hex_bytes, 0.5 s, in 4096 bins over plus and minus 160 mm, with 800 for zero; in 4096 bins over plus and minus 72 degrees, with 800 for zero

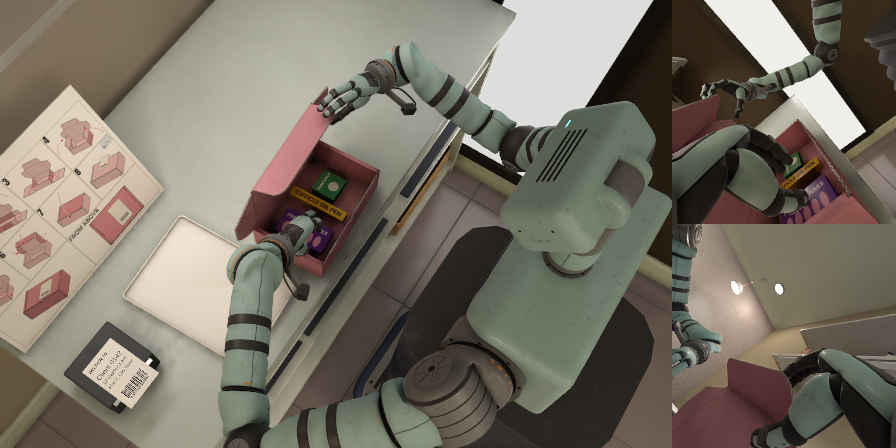R 14 1110 695, -75 36 -55, -23 -93 -29, 59, tips 12 4 105, 18 75 106, 4 76 105. L -21 1218 493, 21 96 21, -41 28 -87, 31, tips 13 -18 105, 18 -61 105, 4 -61 105. Base. Camera 2162, 2 92 39, 100 -2 0

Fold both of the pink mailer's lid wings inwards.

7477AA5F082F85B94D8A97FF89880180176D80280076A800590B57500973A594639FF800800800800800800800800800800800800
